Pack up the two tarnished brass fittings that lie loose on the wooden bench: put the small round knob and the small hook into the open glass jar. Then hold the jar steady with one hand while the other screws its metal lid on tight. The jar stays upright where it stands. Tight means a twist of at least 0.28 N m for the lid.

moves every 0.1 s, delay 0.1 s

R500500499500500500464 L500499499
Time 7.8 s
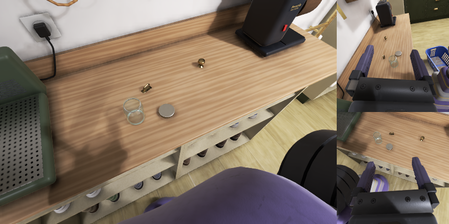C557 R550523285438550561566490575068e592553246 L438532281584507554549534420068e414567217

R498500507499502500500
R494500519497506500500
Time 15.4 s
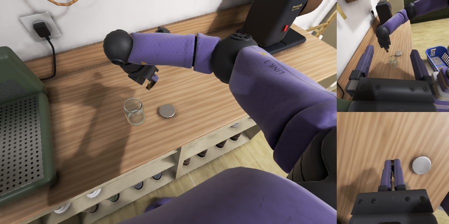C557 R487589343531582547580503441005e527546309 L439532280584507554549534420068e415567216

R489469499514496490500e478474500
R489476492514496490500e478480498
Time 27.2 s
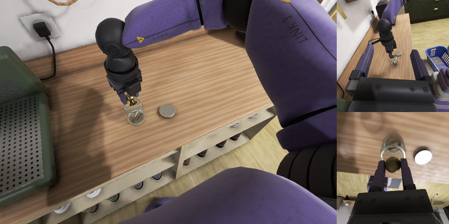C557 R473592320494600506574500568027e529525311 L439532280584507554549534420068e415567216

hold
hold
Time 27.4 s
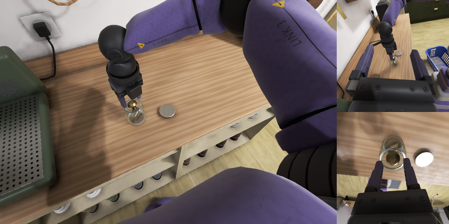C557 R473594320494600506574500568041e528526311 L439532280584507554549534420068e415567216

hold
R501499499
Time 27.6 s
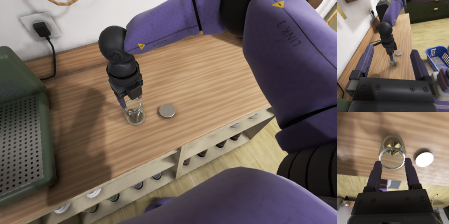C557 R473594320494600506574500568041e528526311 L439532280584507554549534420068e415567216

hold
hold
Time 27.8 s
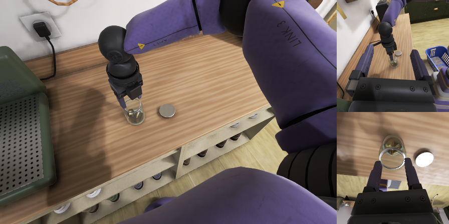C557 R473594320494600506574500568041e528526311 L439532280584507554549534420068e415567216

hold
R504491499500497500527
R507483500500493499500
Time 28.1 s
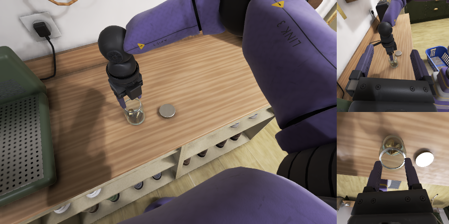C557 R473593320494600506573500568041e529525311 L439532280584507554549534420068e415567216

R514484502500490499500
R524491503499487499500
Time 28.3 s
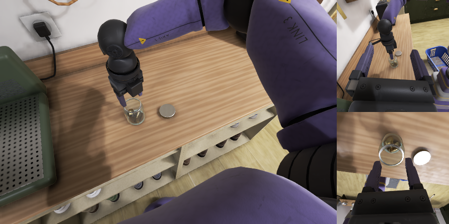C557 R474590320495600506570500571051e530524311 L439532280584507554549534420068e415567216

R535496505498486498500
R543501507499486498500
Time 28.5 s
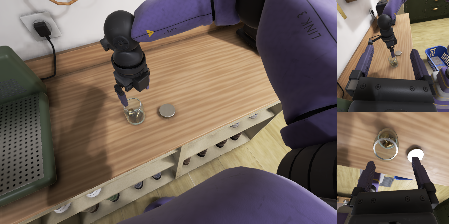C557 R481588321495600504561500580068e538523311 L439532280584507554549534420068e415567216

R540510506499485498500
R532519504499484498500
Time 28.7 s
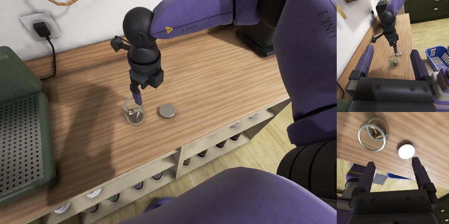C557 R490589323496600503551499586068e546525310 L439532280584507554549534420068e415567216

R522530503499484497500
R514537501499485497500
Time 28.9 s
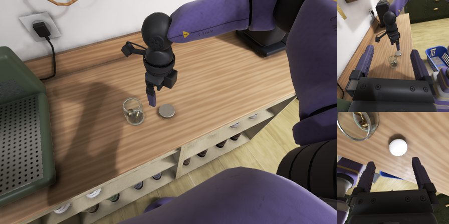C557 R494592324497600502543500590068e548526310 L439532280584507554549534420068e415567216

R508532500499487498500e493514502
R504523499499490499500e490508502
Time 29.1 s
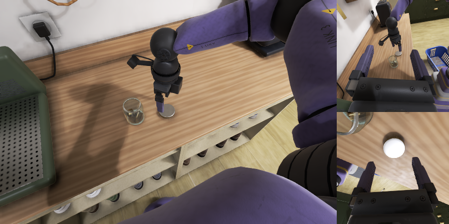C557 R498603324499600500530500596068e547531311 L439532280584507554549534420068e415567216

R502512499500494500500e494505501
Re496503501
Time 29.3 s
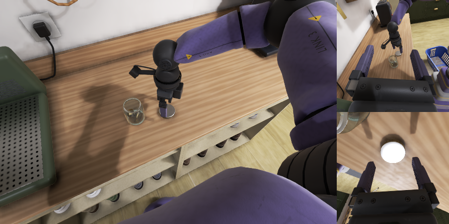C557 R499607324500600499523500597068e546532311 L439532280584507554549534420068e415567216

hold
hold
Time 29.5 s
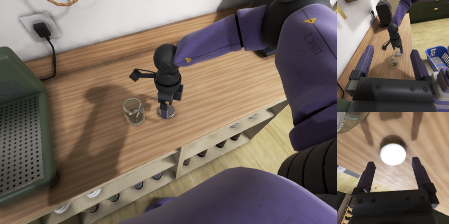C557 R499607325500600500522500598068e546532311 L439532280584507554549534420068e415567216

hold
hold
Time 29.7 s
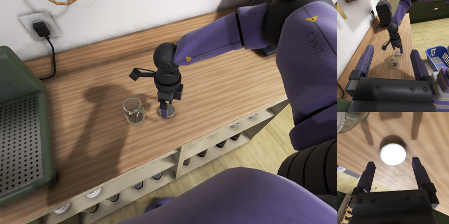C557 R499607325500600500522500597068e546532311 L439532280584507554549534420068e415567216

hold
R500500498
hold
R501499499
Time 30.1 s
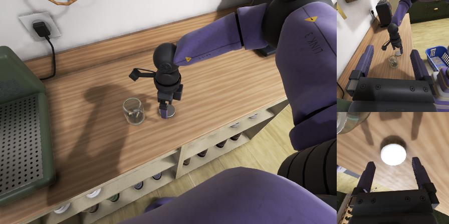C557 R498607324500600500522500597068e546532311 L439532280584507554549534420068e415567216

hold
hold
R501505500
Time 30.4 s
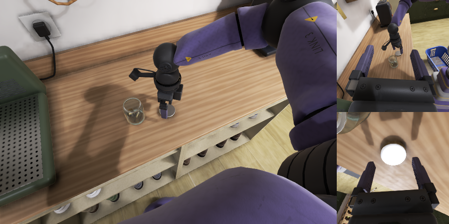C557 R498607324500600500522500597068e546532311 L439532280584507554549534420068e415567216

R501510500
R501511500
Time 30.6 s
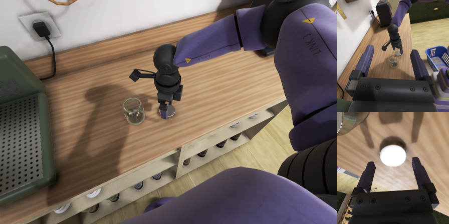C557 R498609325500600500522500597068e546532311 L439532280584507554549534420068e415567216

R501510499
R500508499
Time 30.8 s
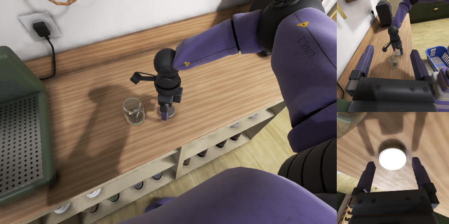C557 R499611325500600500522500597068e545534311 L439532280584507554549534420068e415567216

R501507499
R501504499
